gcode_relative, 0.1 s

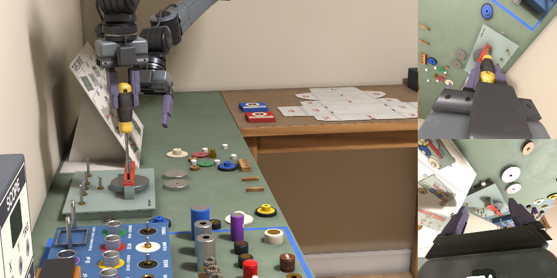R 303 203 127, 16 52 -84, -95 30 1, 90. L 337 444 231, 0 -1 -100, 95 30 0, 31. Base. Camera 267 1793 526, -7 -96 -27, -100 8 -2

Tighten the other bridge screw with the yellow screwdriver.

T2 G91 G1 X0.2 Y-0.4 Z0.5 A0.0 B0.0 C0.0 S0.4
